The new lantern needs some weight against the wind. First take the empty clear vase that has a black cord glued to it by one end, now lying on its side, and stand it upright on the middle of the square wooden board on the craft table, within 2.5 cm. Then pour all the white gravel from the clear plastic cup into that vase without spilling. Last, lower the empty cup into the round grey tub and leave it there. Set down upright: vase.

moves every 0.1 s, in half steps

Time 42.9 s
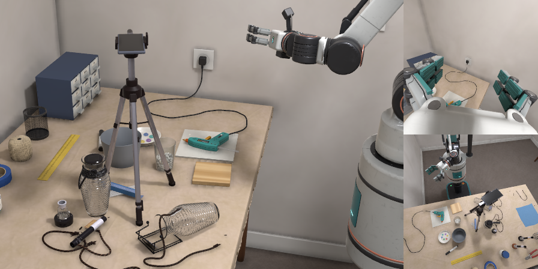C528 R553643688471516594595518526120e643551607

R503498499500500500492
R496506491497502501500
R488516477492506502500
R475528463486510504500
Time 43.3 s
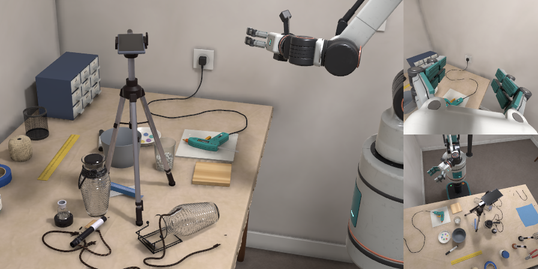C528 R550646684473520594595520523112e641551607

R467538452484514505500
R461546442480516503500
R459552434477518503500
R458554428475520504500
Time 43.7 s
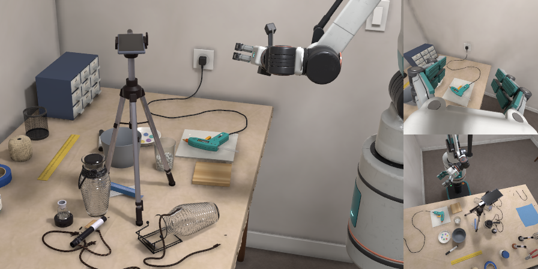C528 R543655673483531594596525509112e626552608

R456556427475520504500
R455556429475520504500
R455554429476520502500
R455554429476520502500
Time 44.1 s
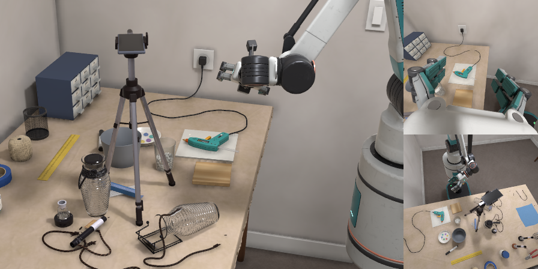C528 R531670655497548588595528488112e610556605

R455554429475520504500
R455554429475522504500
R455554429477522503500
R453554428477520503500
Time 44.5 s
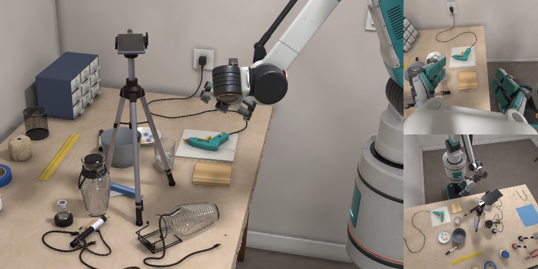C528 R520682638509562578591527468112e596562601

R455556429475520504500
R455554429475520504500
R455554429477520503500
R456554427477522503500
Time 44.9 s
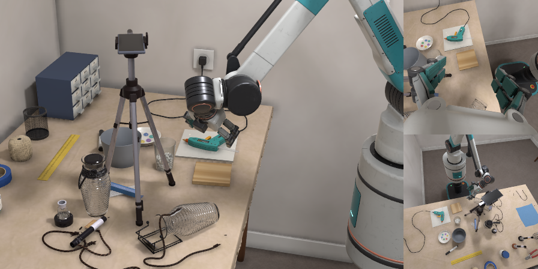C528 R510695622518574565584523450112e583570596

R456554427475520504500
R455554429475520504500
R456552427477520503500
R456552427477520503500
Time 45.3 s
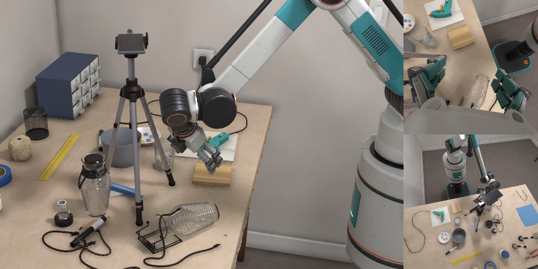C528 R501706608524583550575516436112e572580593

R456552427477520503500
R459550434477520503500
R462544440479518504500
R467538449482516504500
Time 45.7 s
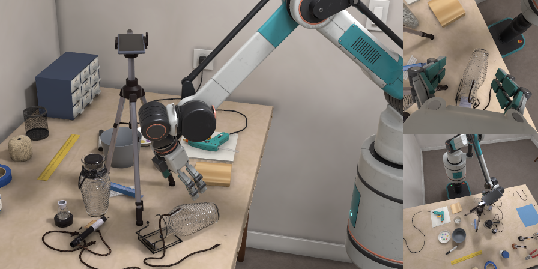C528 R491717592529590534565507424112e563590590

R470532456485514503500
R475526463486512504500
R482520471489508503500
R489512482492506502500
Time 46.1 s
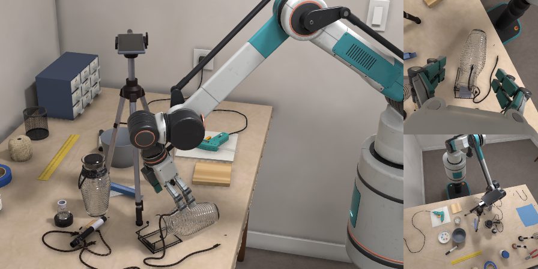C528 R485724583530593522558501418112e559597589

hold
hold
hold
hold
R502496501
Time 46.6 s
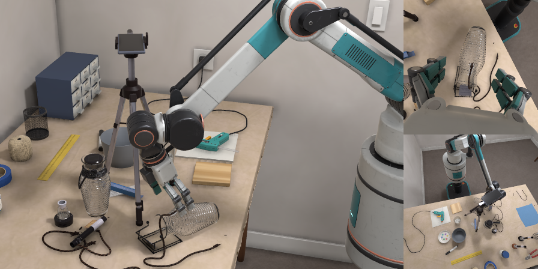C528 R485725583530593521557500418112e558597589

R503494502
hold
hold
R503500502
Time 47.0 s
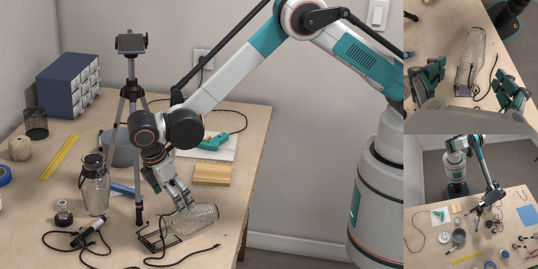C528 R485724583530593521557500418112e558597589

R509516505
R516534509
R521550512500498500500
R525556512
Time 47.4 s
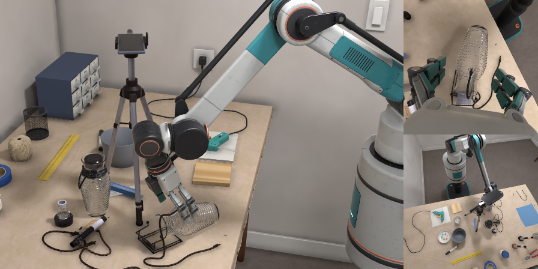C528 R488734585530593521558500418112e556600589

R523552513
R518546512
R515536511
R512528507
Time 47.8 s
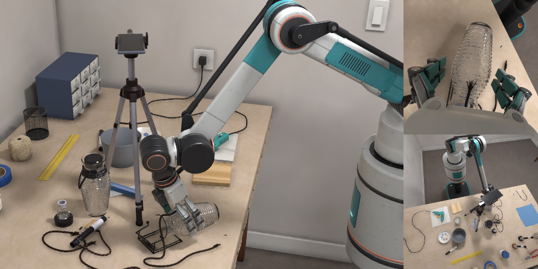C528 R492744587530593521558500418112e553605589

R510518506
R507512504
hold
hold
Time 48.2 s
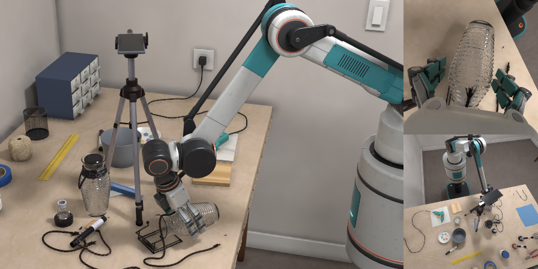C528 R493746587530593521558500418112e552607589

R502496501500500500460
R503498502500500500460
R502498501500500500460
R502496501500500500460
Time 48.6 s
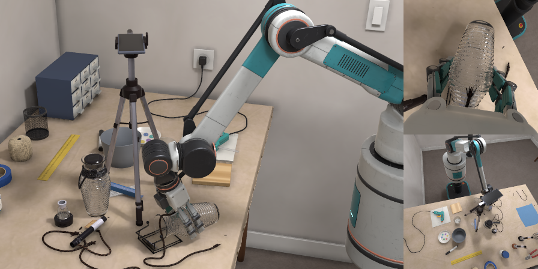C528 R493746587530593521558500418084e552607589

R502496501500500500460
R503496502500500500490
R503494502500500500490
R502482501500500500490
R502468501
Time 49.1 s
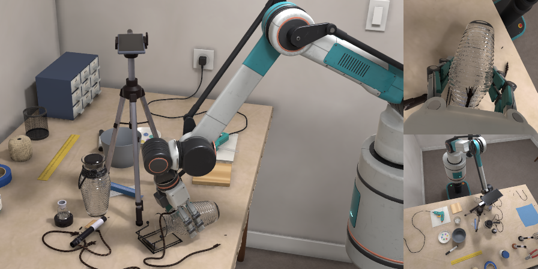C528 R493744587530593521558500418084e553606589

R502454501
R502444501
R502442501
R502446501
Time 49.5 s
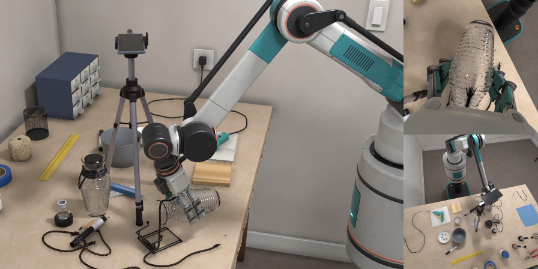C528 R493733587530593521558500418084e557599590

R502452501
R502462501
R502476501
hold
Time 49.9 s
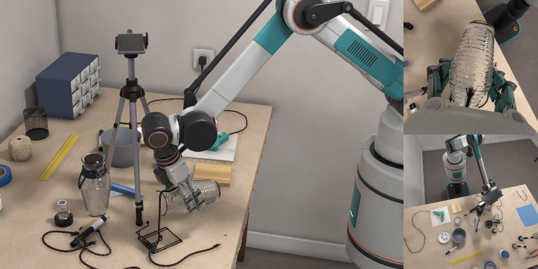C528 R493727587530593521558500418084e560594591

hold
R505496512507502504500
R506494522513504510500
R508494530519506511500
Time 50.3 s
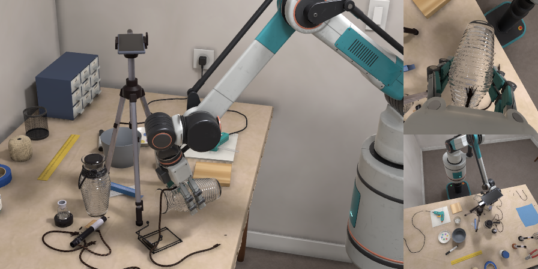C528 R493728590527593525556506417084e561593591

R510494535525508512500
R512496541529508514500
R511498545531510515500
R511496545532512513500
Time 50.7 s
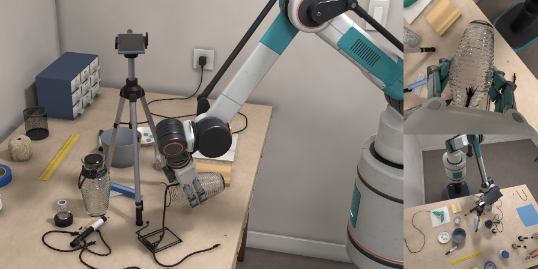C528 R496728600519587545547532418084e562592589

R511496545532512513500
R514494545531510515500
R514492545530510517500
R512490544528508516500
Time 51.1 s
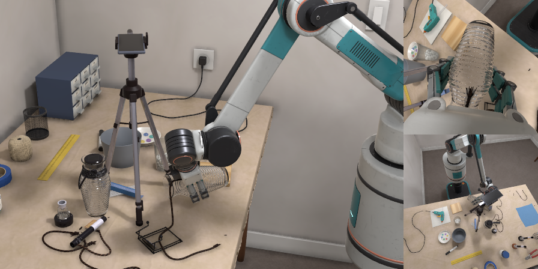C528 R498727609514577562536554424084e561594587

R512492541522506514500
R512492544515504515500
R513490546508502514500
R515490547499498511500
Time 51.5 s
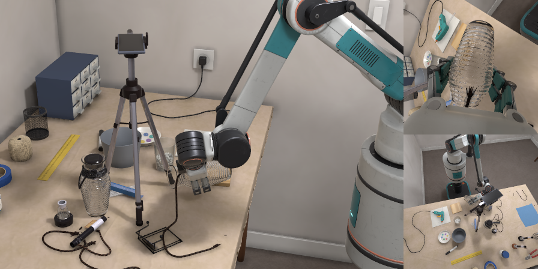C528 R501726619507573568528564429084e561593589

R512494544489494508500
R512496541483490506500
R510496535477488503500
R512498532471486502500
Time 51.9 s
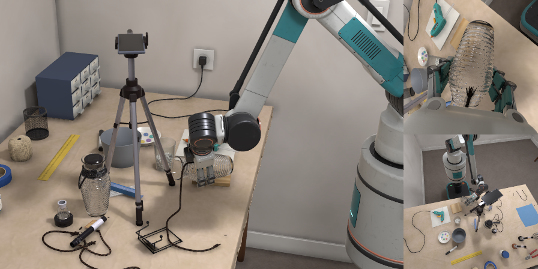C528 R503726627499582557531554422084e565586597

R511498529469486501500
R509496528469484501500
R509494525468484500500
R510492524467484502500
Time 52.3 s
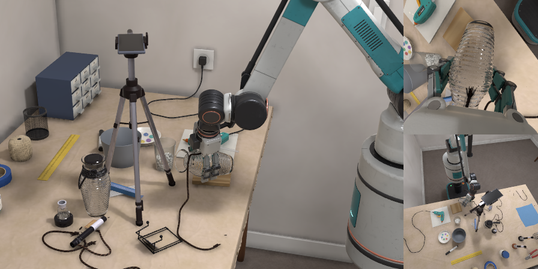C528 R505726633493594534541534415084e572579608

R510492524468484505500
R507490524469482506500
R507490524471482507500
R508490523470482508500
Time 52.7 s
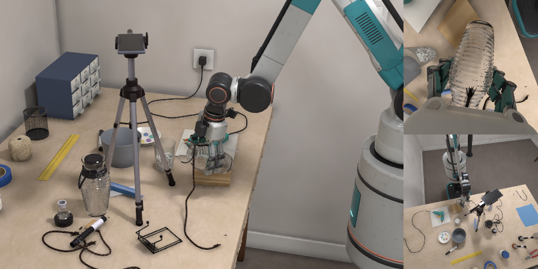C528 R506725638485598510551516416084e577575618

R508490523471482511500
R509490525473484512500
R509490525472484514500
R509492525472482514500
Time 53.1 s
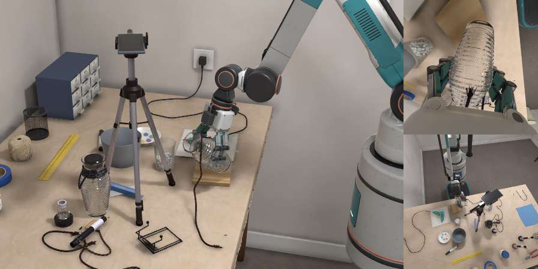C528 R507724643475596485561504421084e581574629

R509492525473482515500
R510492524474484518500
R510492524473484519500
R509492525474484518500
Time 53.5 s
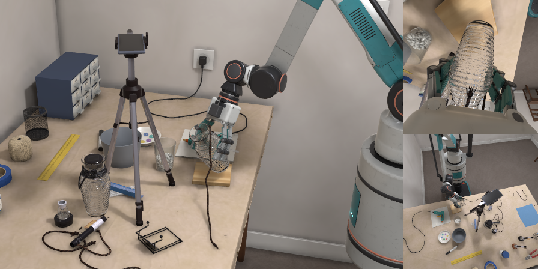C528 R509723649465586462571498430084e582578641

R509492525474484518500
R508492523476482519500
R508492523476482519500
R508492523476484519500
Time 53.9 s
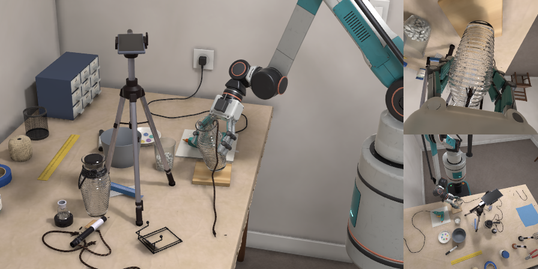C528 R510722653460573444579497439084e582585653

R508494523476484519500
R510494519477486517500
R509494517481488514500
R507494513484488512500
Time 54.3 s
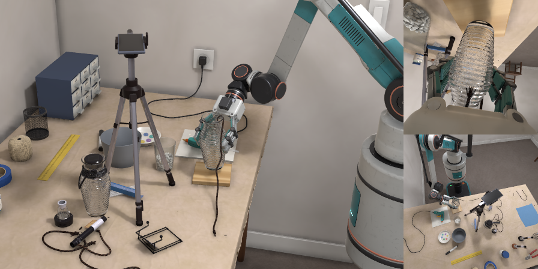C528 R512721659458555428586499449084e581594664

R505496512488490509500
R504496509491492509500
R503496506492496507500
R503496502
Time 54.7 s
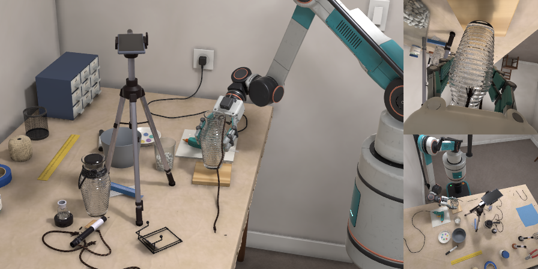C528 R512721661459547422589500454084e580600669

R503496499
hold
hold
hold
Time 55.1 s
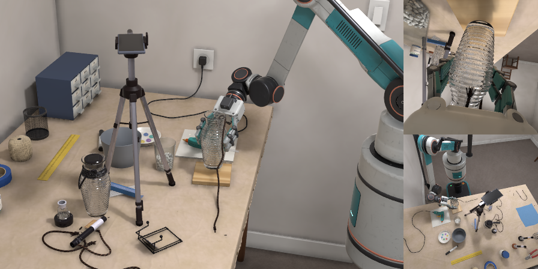C528 R512721661459547422589500454084e580600669

hold
R500496496
hold
hold
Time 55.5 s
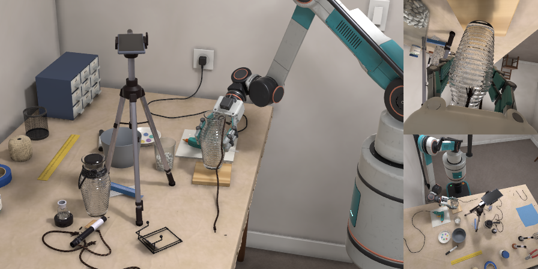C528 R512721660459547422589500454084e580600669

hold
hold
R502510497500498500500
R502524497
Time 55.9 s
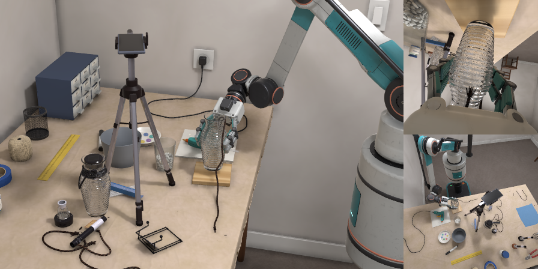C528 R512723660460547422589500454084e579601669

R501524498
R503514499
R503508499
R501506498
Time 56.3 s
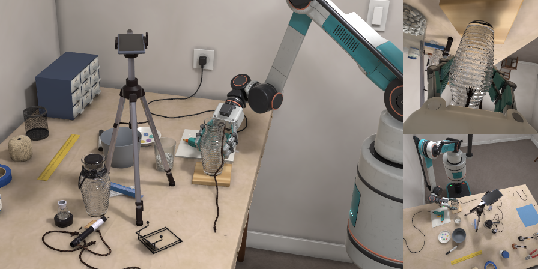C528 R512727660460547421589500454084e578605671

R501502498
hold
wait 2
R501504498500500500532
hold
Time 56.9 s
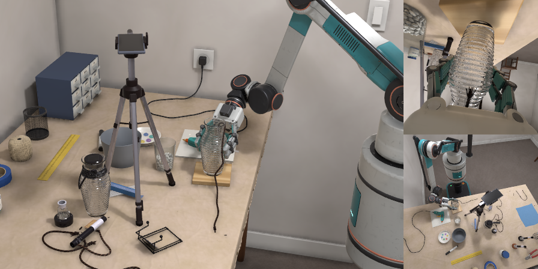C528 R512728660460547421589500454089e578606671

hold
hold
hold
hold
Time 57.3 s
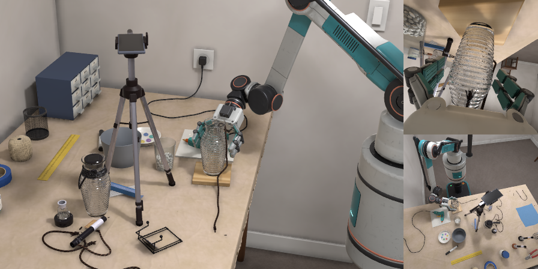C528 R512728660460547421589500454116e577606671

R501496498
hold
hold
hold
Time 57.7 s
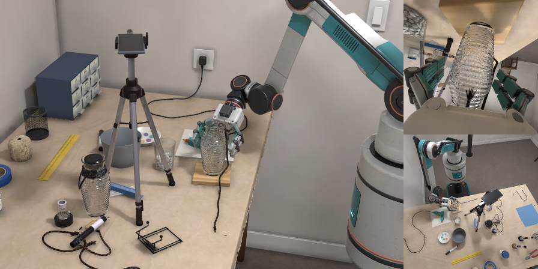C528 R512728660460547421589500454116e577606671

hold
R508480511
R514462524
R517452530
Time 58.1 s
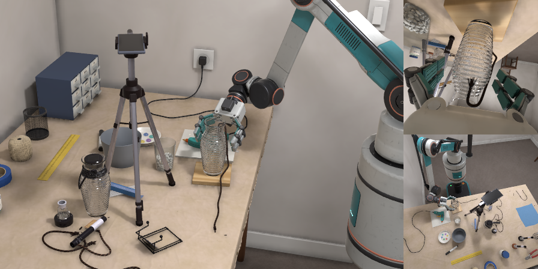C528 R514724663460547421589500455116e580603671

R515452534503500499500
R508466543506502497500
R499482550510506494500
R486494558515508490500
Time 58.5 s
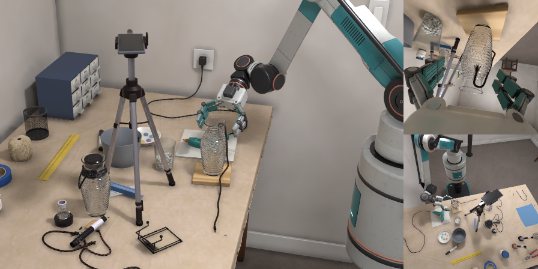C528 R515717675460553425588500452116e585597671

R473502565518512487500
R458504559521516487500
R446502548523518488500
R435500526522522489500
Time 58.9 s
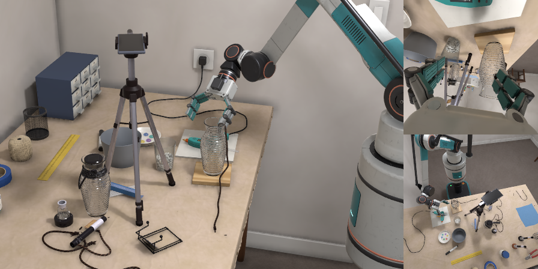C528 R505718687458567439582499442116e585595669

R430498507520524488500
R431496489518526487500
R438496477516524488484
R448496471512522491500
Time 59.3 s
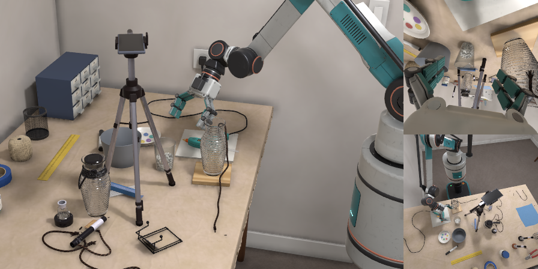C528 R490718685456578455570499429116e581591661

R457498471510520494500
R465498473507516495500
R474498476506512497500
R487498486504508497500
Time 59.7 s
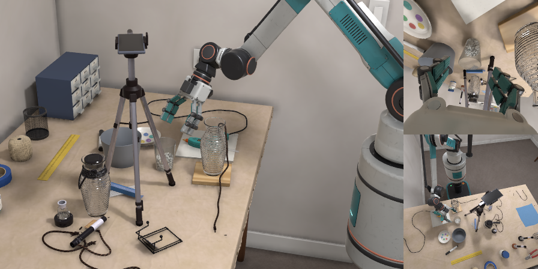C528 R483718681455582464562500422100e578589654

hold
R501496498
hold
R499500497
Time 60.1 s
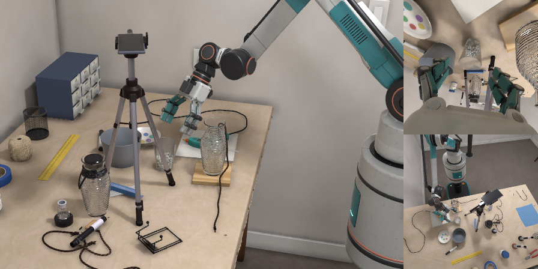C528 R483718680455582465561500421100e578588654

R493512492
R484526484
R477538480
R475542479
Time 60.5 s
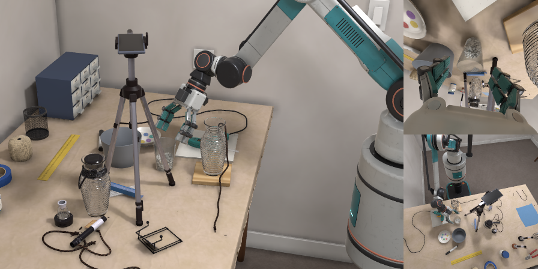C528 R478725677455582465561500421100e574593654

R477540480
R480534482
R484526487
R488520489
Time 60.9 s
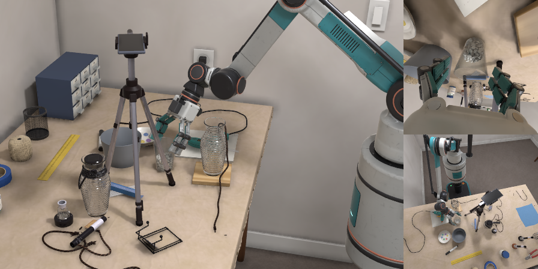C528 R474732674455582465561500421100e569600654

R493514492
R495508493
R497502496
hold
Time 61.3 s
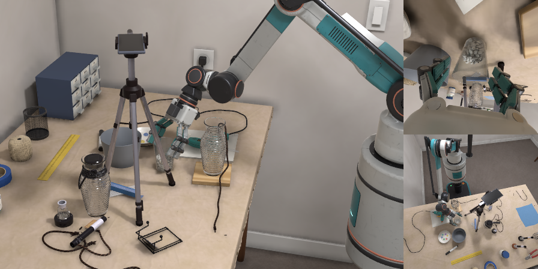C528 R472735673455582465561500421100e567602654

R503496499500498500460
R503496499500498500460
R501498498502500501460
R501498498502500501460
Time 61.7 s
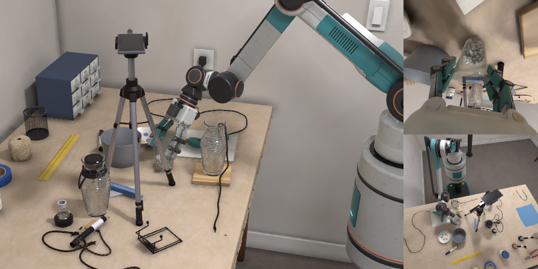C528 R473735673455582465562501421070e567602654

R501496498500500500460
R501498498498500499490
R501496498500500500490
R501482498500500500490
